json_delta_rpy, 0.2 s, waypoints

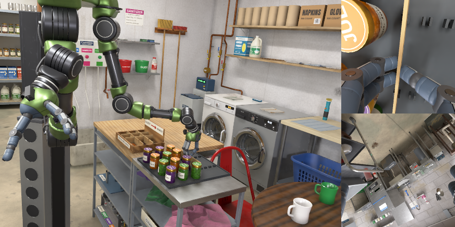R 287 -676 1304, 43 -70 -57, 88 19 43, 126, tips 0 -75 146, 12 74 147, -12 74 147. L 544 326 914, -9 -8 -99, 75 65 -12, 0, tips 0 9 144, 12 -7 146, -12 -7 146. Base. Camera 651 -1230 1549, -14 96 -25, 98 17 8

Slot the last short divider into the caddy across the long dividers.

{"right": {"position": {"x": -0.2, "y": 0.1, "z": 0.1}}, "left": {"position": {"x": -2.6, "y": -0.7, "z": 54.1}, "rotation": {"roll": 0.0, "pitch": 0.1, "yaw": 1.8}, "thumb": {"thumb_x": 0.0, "thumb_y": -19.3, "thumb_z": -10.2}, "index": {"index_x": 0.0, "index_y": 15.8, "index_z": -7.8}, "middle": {"middle_x": 0.0, "middle_y": 14.6, "middle_z": -7.5}}, "base": {"forward": 0.0, "left": -0.1, "turn_left": 0.0}}
